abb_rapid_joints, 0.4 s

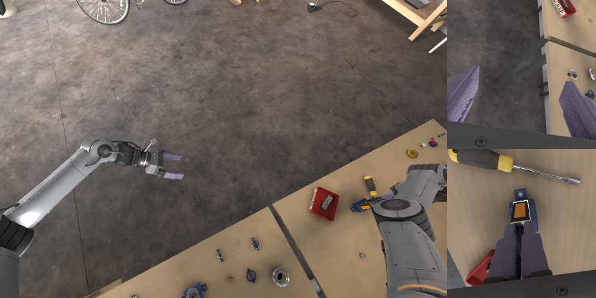R joints 37 30 67 34 59 -63 121, 312 -730 149, 0 0 -100, -91 -42 0, 9. L joints 42 50 -63 83 -57 24 -133, 462 170 260, -4 -80 -59, -89 -24 38, 94. Torso joints 712. Base. Camera 219 -3 972, 40 -2 -92, -4 -100 0
T_ROB_R: MoveAbsJ [36.7,30.0,67.1,34.1,59.1,-62.7,120.8], vmax, fine, tool0;
T_ROB_R: g_MoveTo 9.1;
T_ROB_L: MoveAbsJ [42.2,49.8,-62.7,83.0,-56.5,24.2,-132.9], vmax, fine, tool0;
T_ROB_L: g_MoveTo 94.0;
Set_torso [712.0];
Set_base [0.0,0.0,0.0];

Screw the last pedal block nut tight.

T_ROB_R: MoveAbsJ [42.2,32.4,76.8,29.6,63.8,-51.1,150.0], vmax, fine, tool0;
T_ROB_R: g_MoveTo 24.1;
T_ROB_L: MoveAbsJ [42.2,49.8,-62.7,83.1,-56.6,24.1,-132.9], vmax, fine, tool0;
